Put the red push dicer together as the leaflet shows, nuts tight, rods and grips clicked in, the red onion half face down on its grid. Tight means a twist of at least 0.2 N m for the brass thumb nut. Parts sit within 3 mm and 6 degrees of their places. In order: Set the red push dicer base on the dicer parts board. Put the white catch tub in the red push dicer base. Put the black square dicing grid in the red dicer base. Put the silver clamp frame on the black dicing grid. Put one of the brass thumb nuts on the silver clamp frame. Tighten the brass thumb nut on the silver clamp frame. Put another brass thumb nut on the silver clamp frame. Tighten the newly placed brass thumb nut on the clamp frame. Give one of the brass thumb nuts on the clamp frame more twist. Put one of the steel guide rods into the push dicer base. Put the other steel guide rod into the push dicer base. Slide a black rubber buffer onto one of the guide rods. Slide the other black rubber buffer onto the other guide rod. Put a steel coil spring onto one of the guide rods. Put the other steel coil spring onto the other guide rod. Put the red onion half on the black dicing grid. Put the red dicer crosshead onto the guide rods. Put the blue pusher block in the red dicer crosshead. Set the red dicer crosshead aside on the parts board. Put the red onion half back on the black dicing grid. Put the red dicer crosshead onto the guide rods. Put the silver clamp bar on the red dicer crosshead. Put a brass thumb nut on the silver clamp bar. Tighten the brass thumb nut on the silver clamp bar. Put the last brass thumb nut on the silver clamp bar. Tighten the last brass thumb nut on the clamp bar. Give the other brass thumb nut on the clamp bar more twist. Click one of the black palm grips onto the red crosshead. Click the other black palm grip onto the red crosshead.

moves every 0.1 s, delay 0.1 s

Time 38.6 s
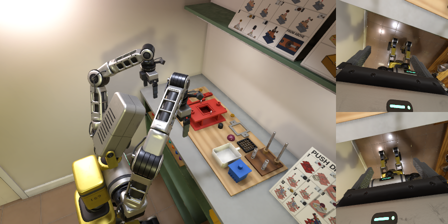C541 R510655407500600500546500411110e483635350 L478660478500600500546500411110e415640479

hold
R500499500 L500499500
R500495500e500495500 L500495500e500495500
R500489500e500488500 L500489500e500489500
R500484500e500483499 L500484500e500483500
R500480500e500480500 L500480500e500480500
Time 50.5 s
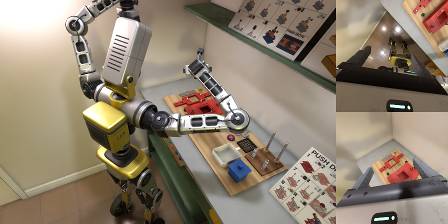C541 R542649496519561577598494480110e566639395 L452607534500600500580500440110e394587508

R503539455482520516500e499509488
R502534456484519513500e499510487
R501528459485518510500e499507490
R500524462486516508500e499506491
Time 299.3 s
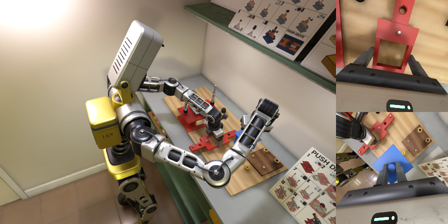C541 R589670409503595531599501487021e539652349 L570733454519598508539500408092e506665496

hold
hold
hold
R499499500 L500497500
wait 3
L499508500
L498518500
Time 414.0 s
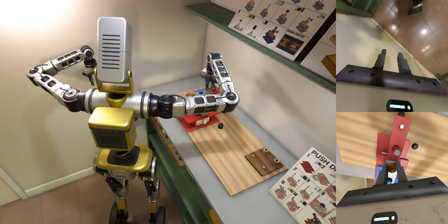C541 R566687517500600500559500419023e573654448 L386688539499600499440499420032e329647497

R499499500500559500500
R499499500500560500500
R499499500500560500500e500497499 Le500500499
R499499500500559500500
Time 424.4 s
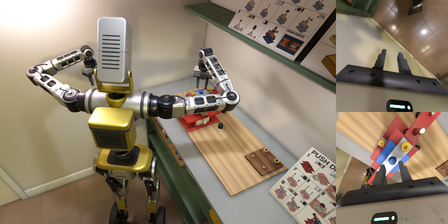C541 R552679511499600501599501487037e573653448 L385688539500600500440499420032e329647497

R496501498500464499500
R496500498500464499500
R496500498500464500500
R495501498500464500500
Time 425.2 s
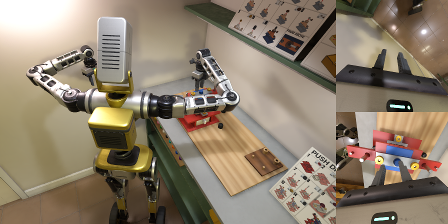C541 R548679509500600500558500581037e573652447 L386688539500600500440499420032e329647497

R495501498500464500500
R495501498500464500500
R495501498500464500500
R495501498500464500500
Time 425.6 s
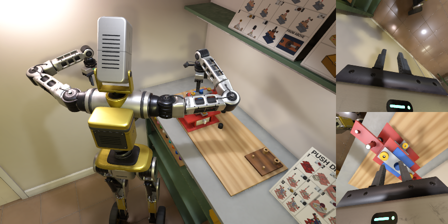C541 R546680508500600500508500600037e573653447 L385688539500600499440499420032e329647497

R495501498500464500500
R495501498500464500500
R494501498500464500500
R493501497500464500500
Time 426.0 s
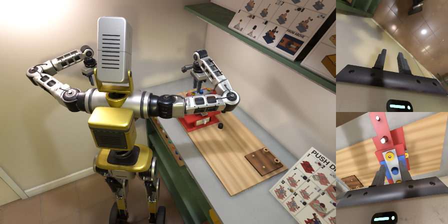C541 R544680507500600500455500589037e573653448 L385688539500600499440499420032e329647497

R493502497500466500500
R492503496500475500500
R491505496500485500500
R494506498500493500500
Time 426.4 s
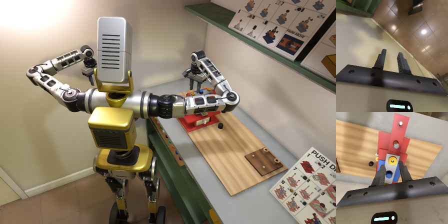C541 R541681506500600500422500562037e573653448 L386688539499600499440499420032e329647497

R498507499
R500508500
R500509500
R500508500
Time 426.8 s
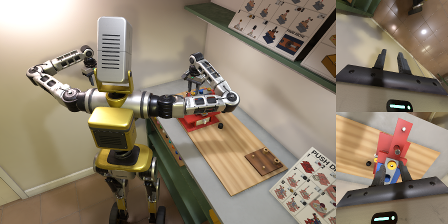C541 R539685505500600500419500559037e573654447 L386688539500600500440499420032e329647497

R500507500
R500505500
R500503500
hold
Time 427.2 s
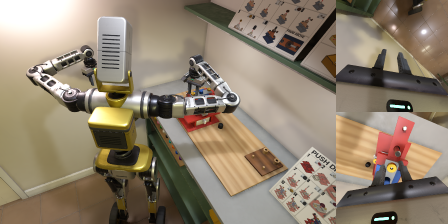C541 R540687505500600500420500559037e573654446 L386688539500600499440499420032e329647497

hold
hold
R500500500500511500464
R500500500500524500500
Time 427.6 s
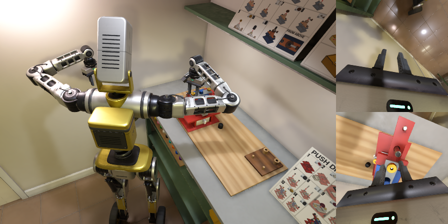C541 R540687505500600500423500564025e574654446 L386688539500600500440499420032e329647497

R500500500501539500500
R500500500500550500500
R500500500500555500500e500497499 Le501500500
R500500500500556500500
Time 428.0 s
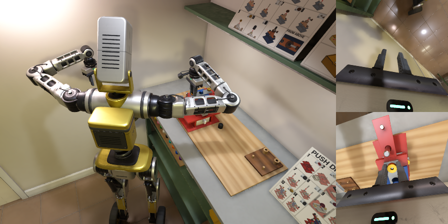C541 R540687505500600500481500598024e574654445 L385688539499600499440499420032e329647497

R500500500500556500500
R500500500500556500500
R500500500500556500500
R500500500500557500500
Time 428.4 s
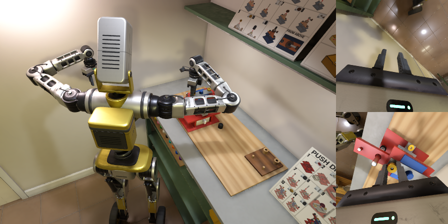C541 R540687506500600500559500580024e574654445 L386688539499600499440499420032e329647497

R500500499500557500500
R500500499500556500500
R499500499500556500500
R499500499500556500500
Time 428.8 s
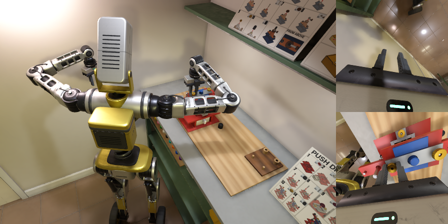C541 R540687506500600500600500510024e574654445 L386688539499600499440499420032e329647497

R499500499500556500500
R499500499500557500500e500497499
R499500499500557500500 Le500505501
R499500500500557501500
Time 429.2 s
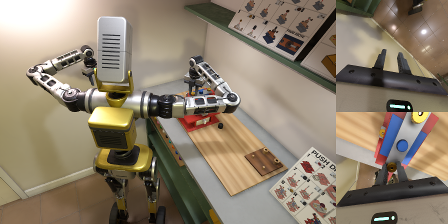C541 R540687505500600500574500433024e574654445 L386688539500600500440499420032e329647497

R500500501500556501500e500499499
R500500501500556500500
R500500500500557500500
R500500500500558500500
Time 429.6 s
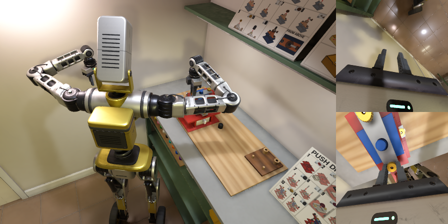C541 R539687505500600500502500400025e574653445 L385688539499600500440499420032e329647497

R501500500500558500500
R501500499500553500500
R500500499500534500500
hold
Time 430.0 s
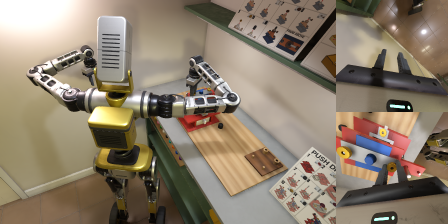C541 R540687506500600500437500422024e574654445 L386688539499600499440499420032e329647497

hold
hold
R500500499500501500515
R500500499500501500508
hold
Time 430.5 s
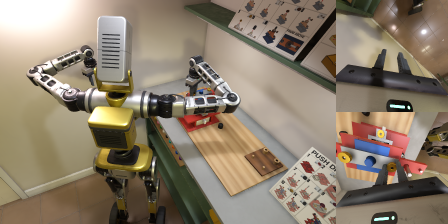C541 R540687505500600500435500424039e574653445 L386688539500600499440499420032e329647497

hold
hold
hold
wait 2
R500493500
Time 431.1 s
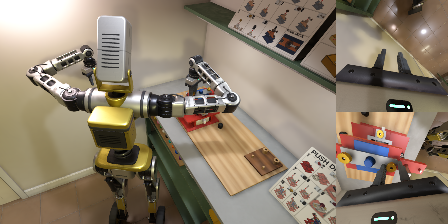C541 R540687505500600500435500424032e574653445 L385688539500600500440499420032e329647497

R500486501
R500480501
R502478503
R509484510500501501500
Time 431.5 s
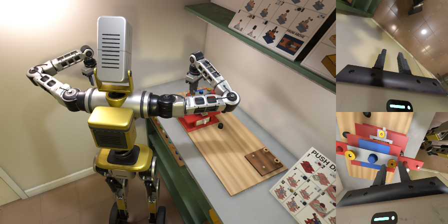C541 R540680506500600501435500424032e573653448 L385688539500600500440499420032e329647497

R516494517501501502500
R522500524503502503500
R525502529504502504500
R527503532505502505500
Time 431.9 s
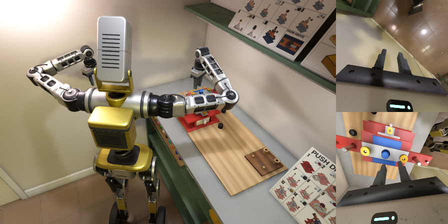C541 R549678516495600504433500426032e573653451 L386688539500600500440499420032e329647497

R529504533506503506500
R530504533507504506500
R531504531507504506500
R535503523507503506500
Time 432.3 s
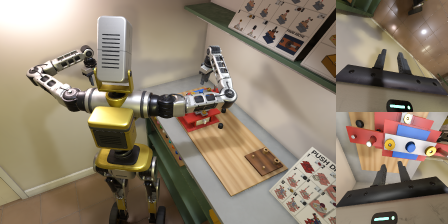C541 R562680529486598513429499429032e572654456 L386688539500600500440499420032e329647497

R539503514507503506500
R541503504508504506500
R542503498508504506500
R543502495507504506500
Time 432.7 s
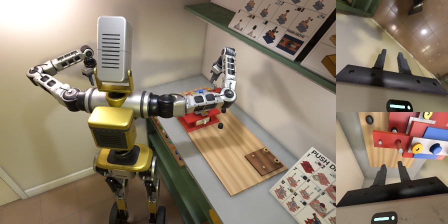C541 R579681532478594524426500433032e572655454 L386688539500600500440499420032e329647497

R542503495507504506500
R541506496507503505500
R538510496506503504500
R527520497505503504500
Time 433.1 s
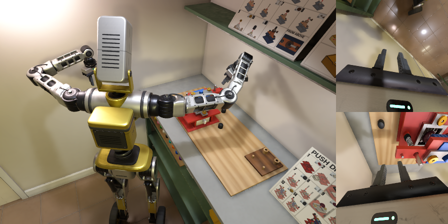C541 R596684530471589534423499437032e572655455 L386688539500600500440499420032e329647497

R515531499504502503500e501505495
R507539500503502502500
R502542500
R500544500
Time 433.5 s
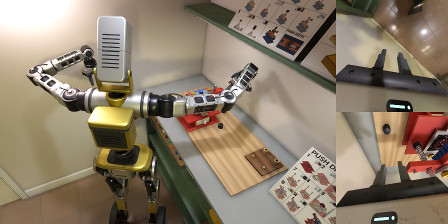C541 R601699530469587539421499439032e572659453 L385688539500600500440499420032e329647497

R500544500
R500543500
R500541500
R500536500
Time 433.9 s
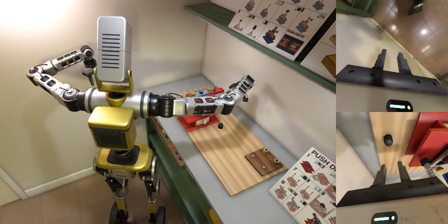C541 R601718530469587539421499439032e572664453 L385688539500600499440499420032e329647497

R499531500
R500524500
R500518500
R500510500
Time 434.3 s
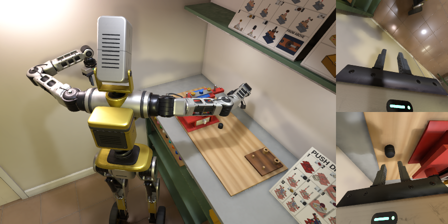C541 R600729530469587539421499439032e570668455 L385688539500600499440499420032e329647497

hold
R500500500
hold
R500500500501500500518
R500500500
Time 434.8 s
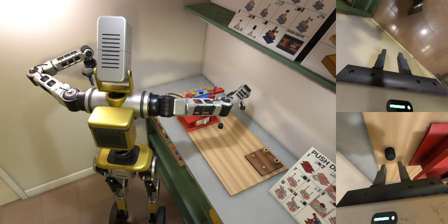C541 R600730530469587539421499439037e570669455 L385688539500600499440499420032e329647497

R500500500500500500500
hold
R500501500
R500506500
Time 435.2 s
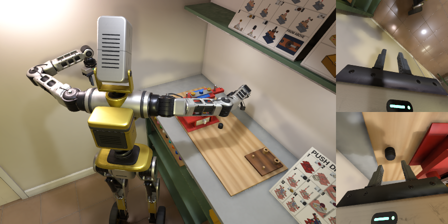C541 R600730530469587540421500439050e570669455 L385688539500600499440499420032e329647497

R500511500
R500515500
R500515500
R500514500
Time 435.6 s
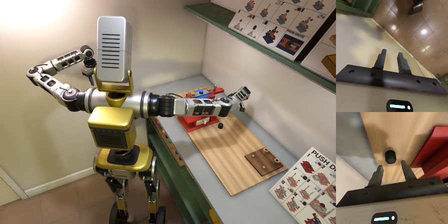C541 R600735530469587539421500439050e569671457 L386688539500600500440499420032e329647497

R500512500
R500509500
R500506500
hold
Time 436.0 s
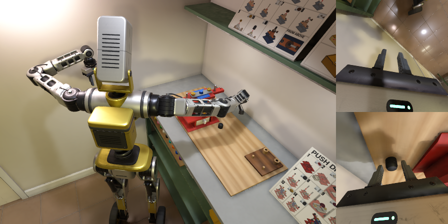C541 R600740530469586539421500439050e568673459 L386688539500600500440499420032e329647497

hold
R500500500
hold
R500500500500500500460
R500500500500500500460
R500500500500500500460
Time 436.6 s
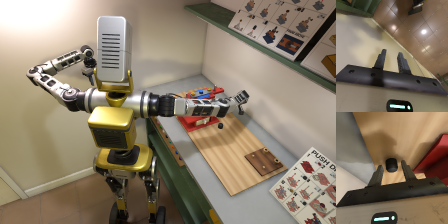C541 R600740530469586540421500439031e568674459 L385688539500600499440499420032e329647497

R500500500500500500490
R500500500500500500490
R500500500500500500490
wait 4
R500493500
R501485498e505489492
R503477493
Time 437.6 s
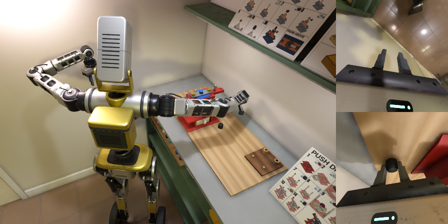C541 R600738530469587539421500439030e569671457 L386688539499600499440499420032e329647497

R505474486500499500500
R509471477500497500500
R512469470501496500500
R508463469500495500500
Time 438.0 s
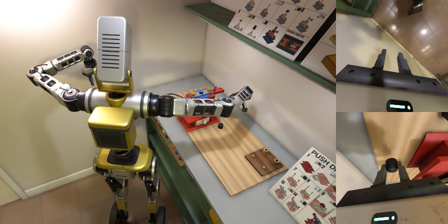C541 R604727522469587539423500437030e572664448 L385688539500600499440499420032e329647497

R501457473500494501500
R494452481500493501500
R489450487500493500500
R486449491500493500500
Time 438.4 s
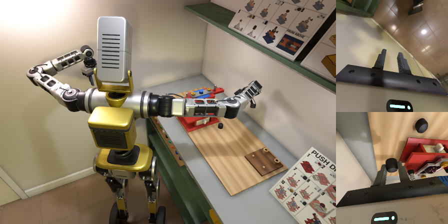C541 R603708512465586536429500430030e574656438 L386688539499600499440499420032e329647497

R485450494500493501500
R484453498500493501500
R483459503500494500500
R480471515500495500500
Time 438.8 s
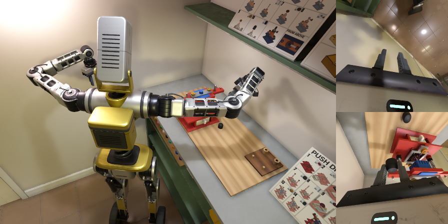C541 R597686510462586533436501423030e574653437 L386688539499600499440499420032e329647497

R479483527500496500500
R480493532
R483499529
R488506520
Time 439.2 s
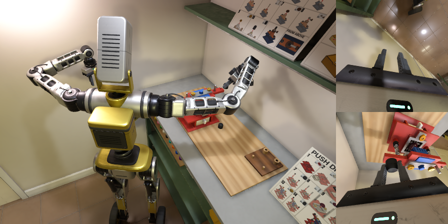C541 R588680521460587531440500420030e573656447 L386688539499600499440499420032e329647497

R494511511
R498509504
hold
R500500500
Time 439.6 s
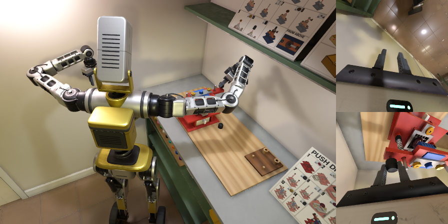C541 R586683525460586531439501420030e573657449 L386688539499600500440499420032e329647497

hold
R500501500
R500503500
R499505501499500501500
R499507501
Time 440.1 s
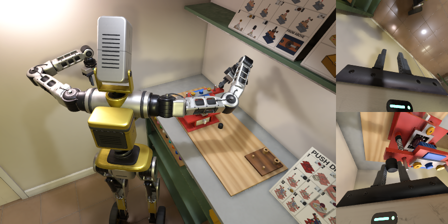C541 R585684525460586531439500420030e573658449 L385688539500600500440499420032e329647497

R500507500
R500507500
R500506500e501497497
R500506500
